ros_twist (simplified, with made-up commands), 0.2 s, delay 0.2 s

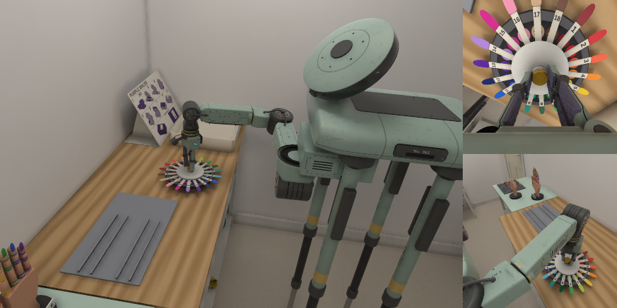R 630 -288 75, 0 0 -100, 58 -81 0, 28. Base. Camera 358 928 853, 7 -86 -50, -99 -12 7

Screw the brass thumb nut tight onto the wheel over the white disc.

twist: {linear: {x: 0.000, y: 0.000, z: 0.000}, angular: {x: 0.00, y: 0.03, z: -0.69}}
gripper: {position: 0.023}
cmd_vel: {linear: {x: 0.000, y: 0.000}, angular: {z: 0.00}}
